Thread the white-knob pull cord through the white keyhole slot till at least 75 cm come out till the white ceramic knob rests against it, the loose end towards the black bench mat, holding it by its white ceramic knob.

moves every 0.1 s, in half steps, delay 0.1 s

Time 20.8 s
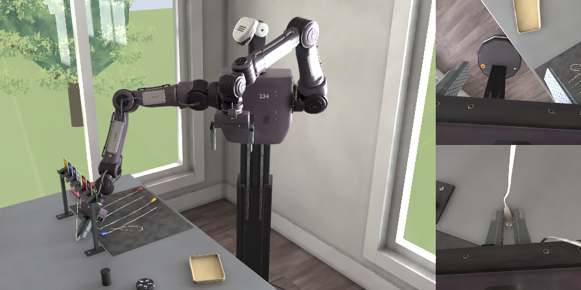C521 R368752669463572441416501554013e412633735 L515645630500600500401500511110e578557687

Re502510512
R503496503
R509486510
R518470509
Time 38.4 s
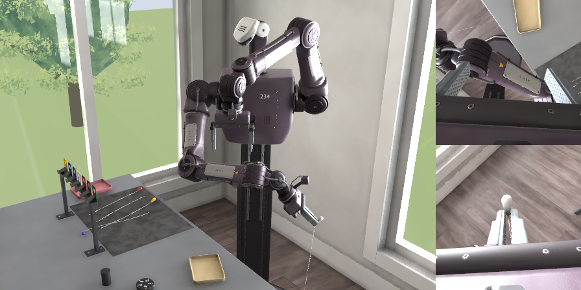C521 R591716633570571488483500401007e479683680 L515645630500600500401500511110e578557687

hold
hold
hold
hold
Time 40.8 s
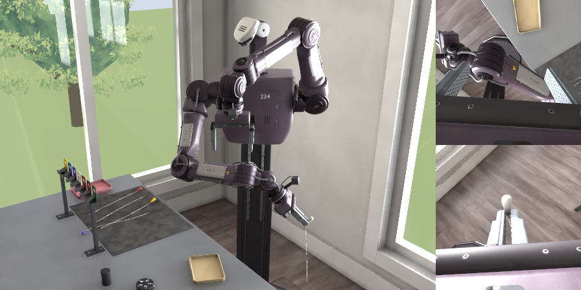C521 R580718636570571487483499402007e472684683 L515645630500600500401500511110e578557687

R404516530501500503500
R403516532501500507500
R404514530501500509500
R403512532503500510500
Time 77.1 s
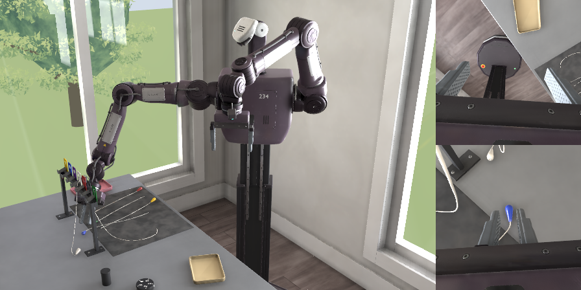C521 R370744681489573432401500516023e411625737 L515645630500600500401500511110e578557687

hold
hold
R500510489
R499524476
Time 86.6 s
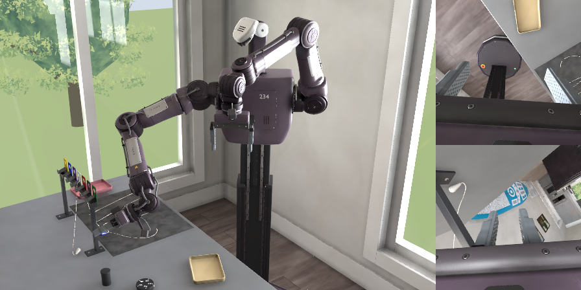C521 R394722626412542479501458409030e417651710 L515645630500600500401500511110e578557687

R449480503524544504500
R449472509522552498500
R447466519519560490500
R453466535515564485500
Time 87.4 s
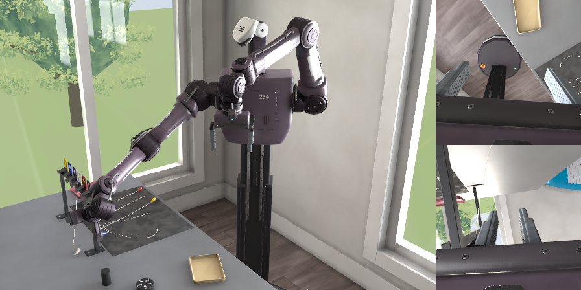C521 R373712637439551560427491433030e436663686 L515645630500600500401500511110e578557687

R500490541502532484500
R505494524501516492500
hold
hold
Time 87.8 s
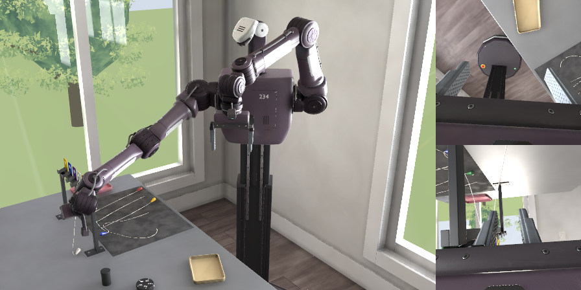C521 R372711643457556571414500448030e436657681 L515645630500600500401500511110e578557687

hold
hold
hold
R506496507
R507494509
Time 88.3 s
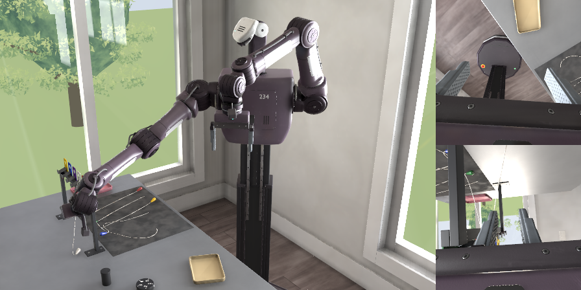C521 R372711643457556571414500448030e436658681 L515645630500600500401500511110e578557687

hold
hold
hold
R505498504 L504500502
R505506504e502506496 L504508502e494512493
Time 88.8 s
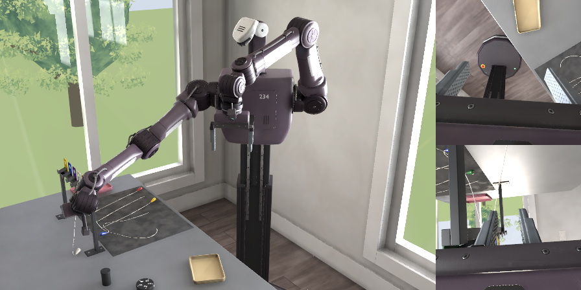C521 R373710644457556571414500448030e436659682 L515645630500600500401500511110e578557687

R505520504e502520496 L503522503e493526495
R504534506e502532494 L503536503e493540495
R504544506e504534491 L504546502e494546493
R505550504e505534489 L504552502e493548491
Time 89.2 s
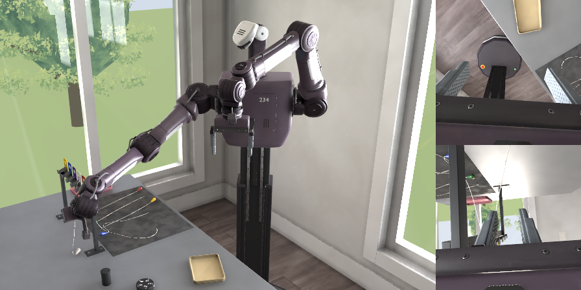C521 R373715644457556571414500448030e436663682 L515650631500600500401500511110e578561687

R506542502e504534491 L503546503e494546493
R505536504e502536494 L503538503e493544495
R504534506e502534494 L503536503e493544495
R504536506e503534493 L503536503e493544495
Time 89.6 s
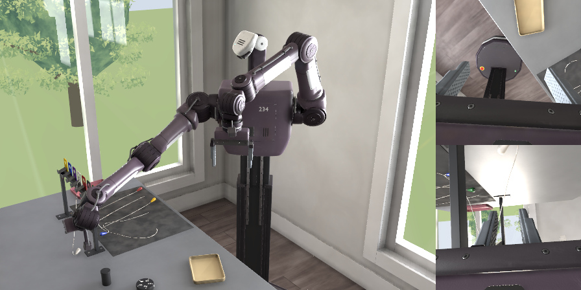C521 R373726644457556571414500448030e436672682 L515660630500600500401500511110e578571686

R505536504e503534493 L501536503e493544495
R505536504e503534493 L502538501e494544493
R505534504e502534494 L504538502e496544494
R505536504e502534494 L503538503e495544496
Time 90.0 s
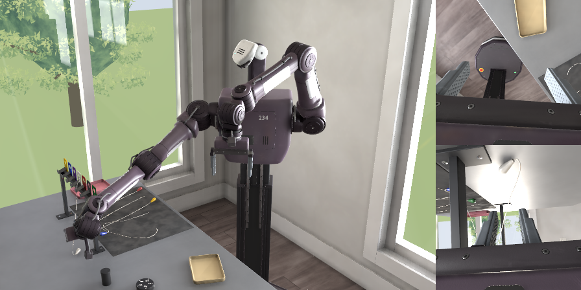C521 R373734644457556571414500448030e436681682 L515669630500600500401500511110e578579686

R504534506e502534494 L503536503e495544496
R504526506e499536497 L503528503e496542498
R505512504e499524497 L504514502e496530498
R505500504
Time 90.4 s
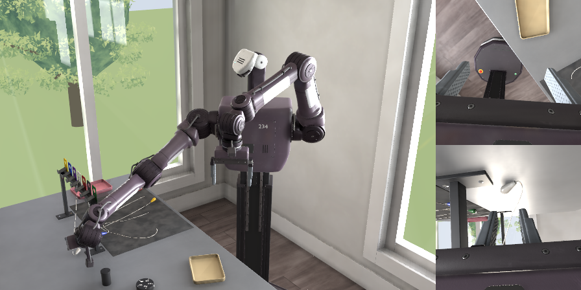C521 R373742644457556571414500448030e436690682 L515677631500600500401500511110e578588687

hold
L503500503
hold
R505498504500500500477
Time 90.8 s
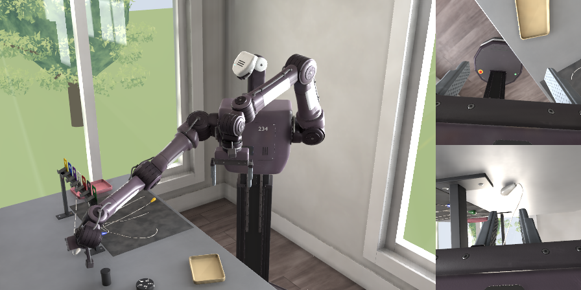C521 R373742644457556571414500448030e436691682 L515677631500600500401500511110e578589687

hold
hold
hold
hold
hold
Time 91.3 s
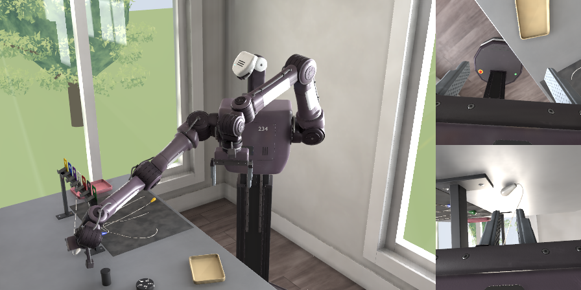C521 R373743644457556571414500448014e436691682 L515677630500600500401500511110e578589687

hold
R501502507
R500508511500502500500
R499512513500504500500
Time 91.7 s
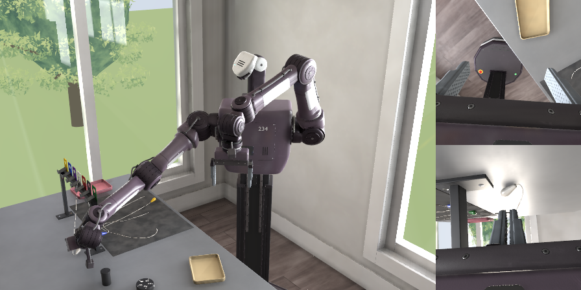C521 R373743644457556571414500448003e436691682 L515677630500600500401500511110e578589687

R499512513498504499500
R501512513497504501500
R501510513
R500506511
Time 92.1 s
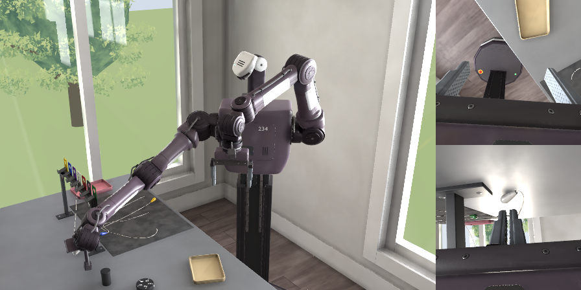C521 R372746646459556572413500451003e436691682 L515677630500600500401500511110e578589687

R501502507500500500500
hold
hold
hold
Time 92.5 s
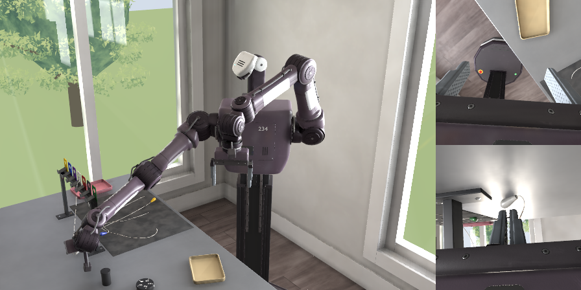C521 R371748647459556572413500451003e436691682 L515677630500600500401500511110e578589687

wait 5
R504496506500500500524
hold
hold
R507496505
hold
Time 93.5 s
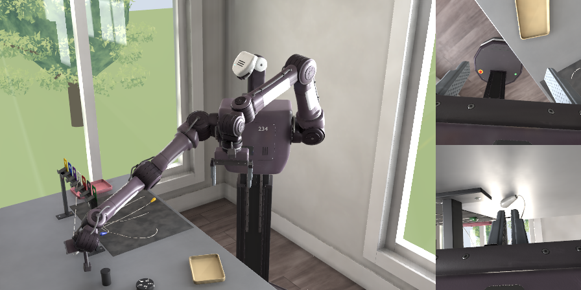C521 R371748647459556572413500451014e436691682 L515678630500600500401500511110e578589687

R505496504
hold
hold
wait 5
R506502502
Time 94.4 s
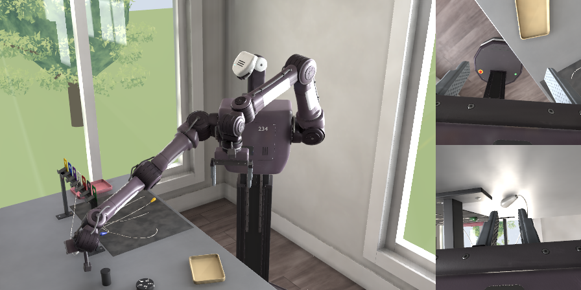C521 R371748647459556572413500451027e436691682 L515678630500600500401500511110e578589687

R506506502
R505508504
R504508506
R502506505
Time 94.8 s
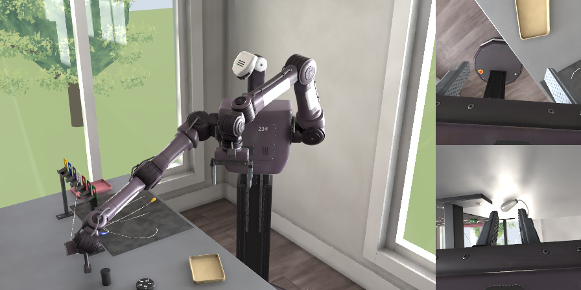C521 R371750646460556572413500451027e437690680 L515678630500600500401500511110e578589687

R505504504
R508502506
R510500506
R508498507
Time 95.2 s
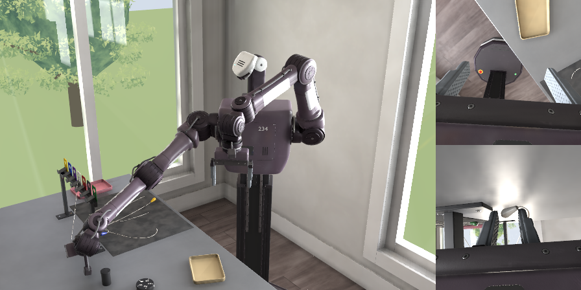C521 R371751646460556572413500451027e438690679 L515678630500600500401500511110e578589687

hold
hold
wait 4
R505496509
R504494510
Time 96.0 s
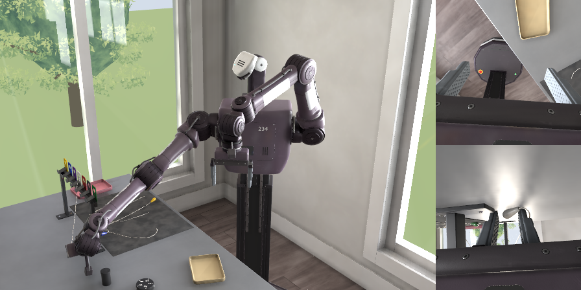C521 R372752647460556572413500451027e438690680 L515678630500600500401500511110e578589687

hold
R504496506
hold
hold
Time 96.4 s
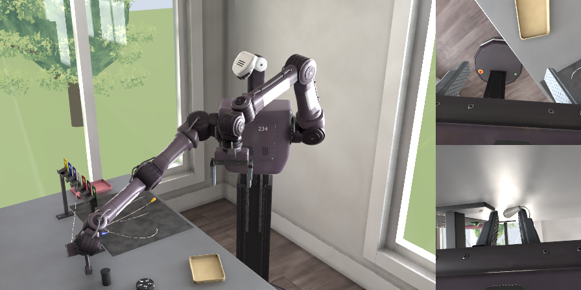C521 R372752648460556572413500451027e437691681 L515678630500600500401500511110e578589687

R505496504500500500482
hold
hold
hold
R504496506
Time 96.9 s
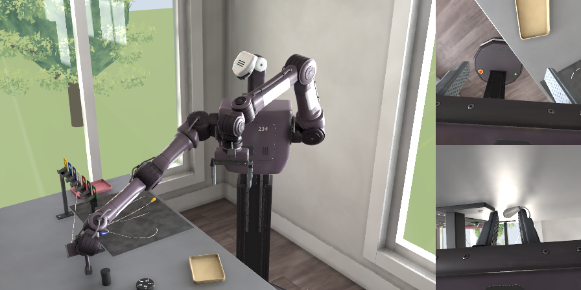C521 R372752647460556572413500451024e437691681 L515678630500600500401500511110e578589687

hold
hold
hold
hold
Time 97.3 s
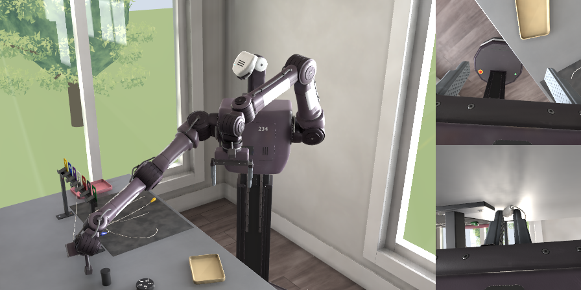C521 R371751647460556572413500451013e437691681 L515677630500600500401500511110e578589687

hold
hold
hold
hold
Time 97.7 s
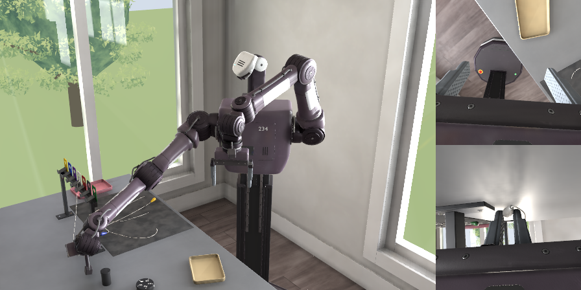C521 R371751647460556572413500451013e437691681 L515678630500600500401500511110e578589687

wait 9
R504498506500500500510
R504498506500500500505
hold
hold
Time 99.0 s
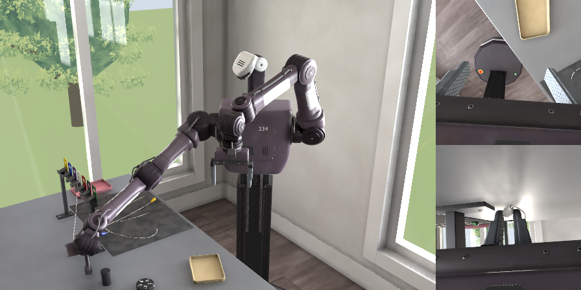C521 R371751647460556572413500451013e437691681 L515678630500600500401500511110e578589687

hold
hold
hold
hold
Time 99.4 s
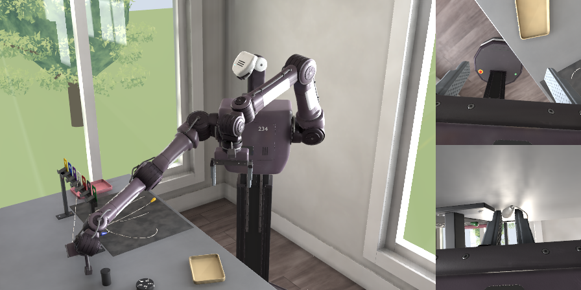C521 R371752648460556572413500451018e437691681 L515678630500600500401500511110e578589687

R508496501
R510496496
hold
hold
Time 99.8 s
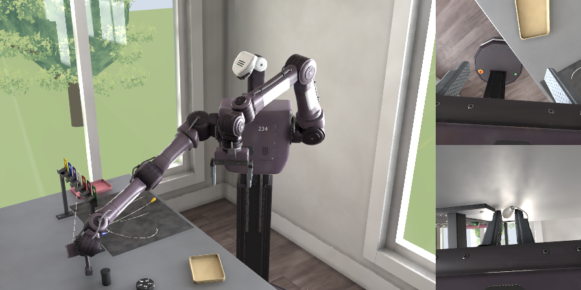C521 R372752646460556572413500451018e438690679 L515677630500600500401500511110e578589687

hold
hold
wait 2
R506496502
R507496503500500500492
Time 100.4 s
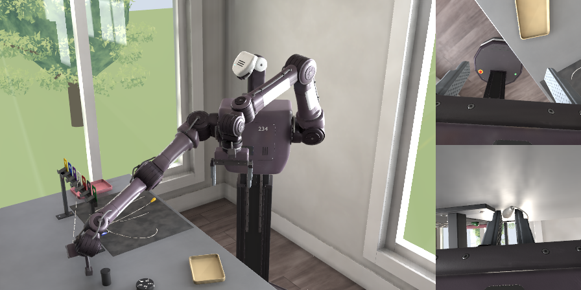C521 R372752646460556572413500451018e438690679 L515677630500600500401500511110e578589687

R507496503
hold
hold
hold
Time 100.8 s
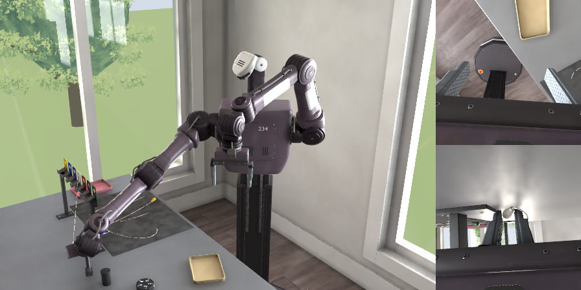C521 R372752646460556573413500451013e438690678 L515678630500600500401500511110e578589687

hold
hold
hold
hold
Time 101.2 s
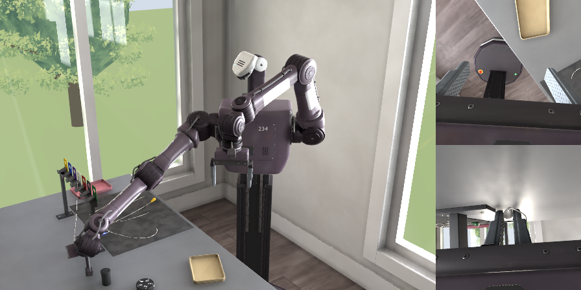C521 R372752646460556573413500451013e438690678 L515678630500600500401500511110e578589687

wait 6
R504494506
R504488506e502490494 L503492503e493496495
R506478507e504478495 L503480503e493486495
R507468505e504466495 L504470502e494474493
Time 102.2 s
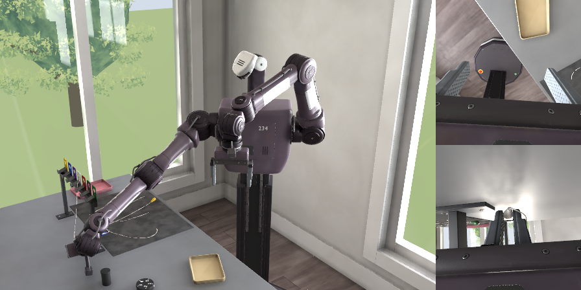C521 R372750646460556573413500451012e438689679 L515676630500600500401500511110e578589687

R507458505e504460495 L504460502e494466493
R507448505e501456498 L503452503e495462496
R506442507e497458503 L503446503e496460498
R506450507e501456498 L503452503e494462498
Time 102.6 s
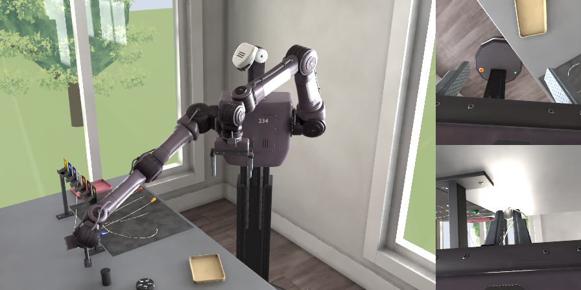C521 R372741646460556573413500451012e438682679 L515667631500600500401500511110e578581687

R504456506e503454493 L502458501e493464495
R504456506e503456493 L502460501e494464493
R505454504e502456494 L504458502e494464493
R507458505e503456493 L503460503e493464495
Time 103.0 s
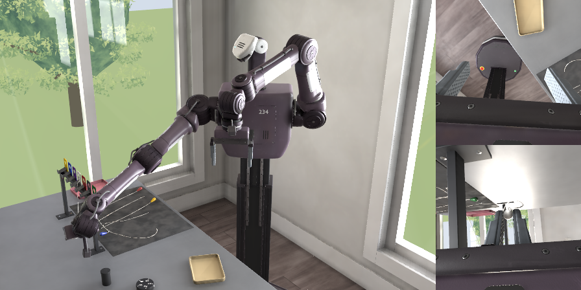C521 R372732646460556572413500451012e437673680 L515657630500600500401500511110e578572687

R506456507e502456494 L503458503e493464495
R506454507e502456494 L503458503e493464495
R506456507e503454493 L503460503e494464493
R506458507e503454493 L504462502e494464493
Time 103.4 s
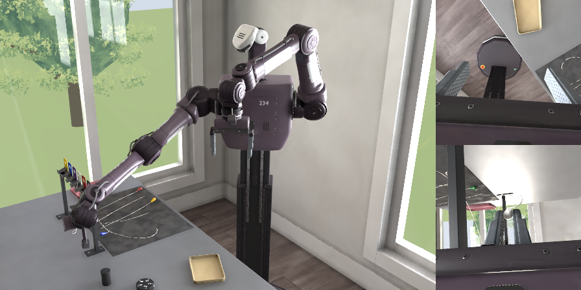C521 R372723646460556572413500451012e437664680 L515648630500600500401500511110e578563688

R505458504e505454493 L504460502e494464493
R505456504e503456493 L504458502e493464495
R506456507e502456494 L503458503e493464495
R506456507e502456494 L503458503e493464495
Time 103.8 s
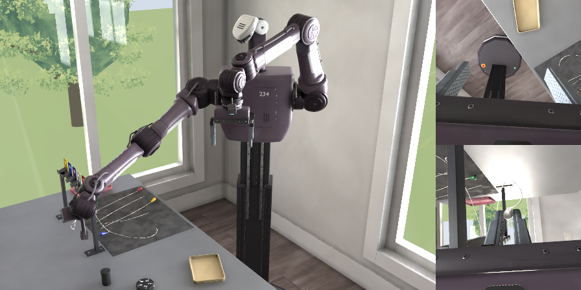C521 R372714646460556572413500451012e438655680 L515640630500600500401500511110e578554687

R506456507e503454493 L503460503e494464493
R506458507e506454492 L503462503e494464493
R507466505e510452487 L503470503e493466491
R507478505e511462485 L504482502e491476490
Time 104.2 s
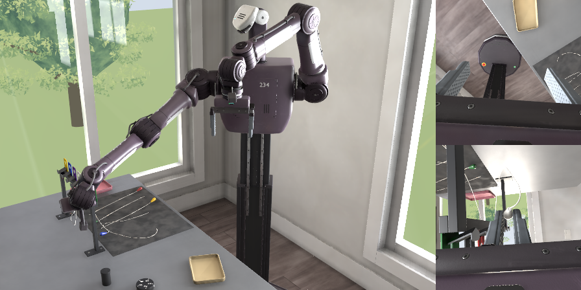C521 R372706646460556573413500451012e437646680 L515631630500600500401500511110e578545687

Re506482490 L504492502
hold
hold
hold
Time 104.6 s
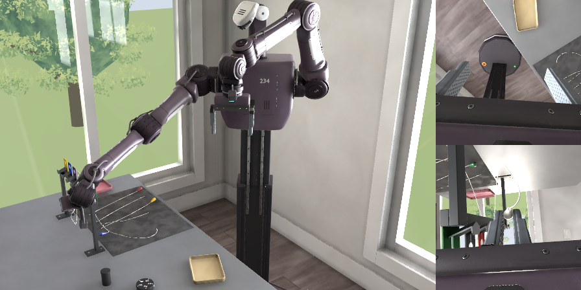C521 R372704646460556573413500451012e438642678 L515630630500600500401500511110e578542687

hold
hold
hold
hold
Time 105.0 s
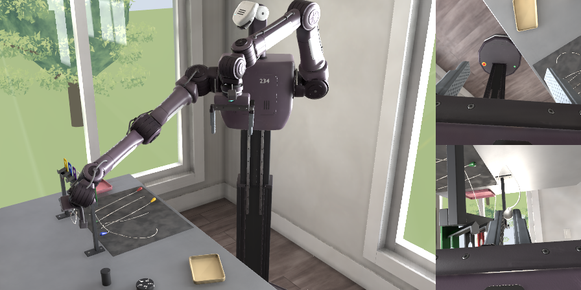C521 R372704646460556573413500451012e438642679 L515630630500600500401500511110e578542687

hold
R486486497498488499500
R466476488496476498500
R454470486496468500500
R450466486496464500500
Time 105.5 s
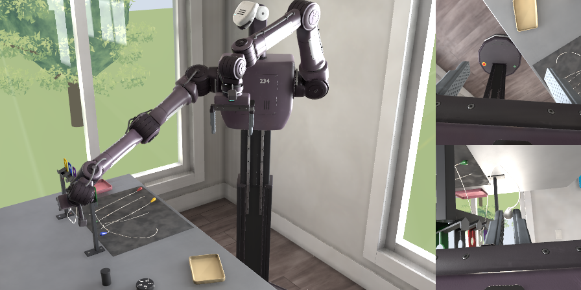C521 R368702644454557568417500444012e436642680 L515630630500600500401500511110e578542687

R448464485496462498500
R448460485496464498500
R450456486498464499500
R451454488496462498500
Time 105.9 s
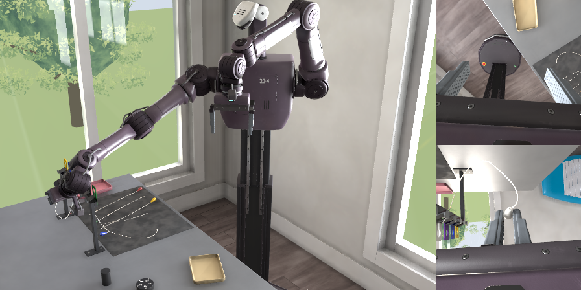C521 R356695640438559551436499423012e430641688 L515630630500600500401500511110e578542687

R454450492496462498500
R454444496496464498500
R457440500496464498500
R464438505499464497500
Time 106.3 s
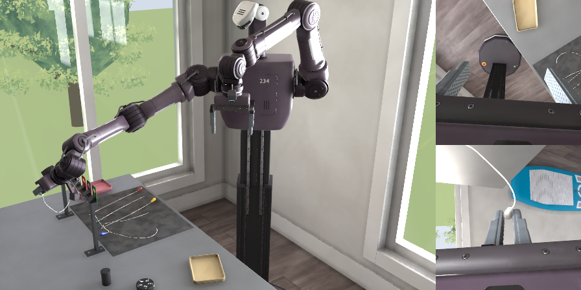C521 R344685637426560531460498408012e422637697 L515630630500600500401500511110e578542687

R470432509499462497500
R475428514499462497500
R481426520499464497500
R489424528500464496500
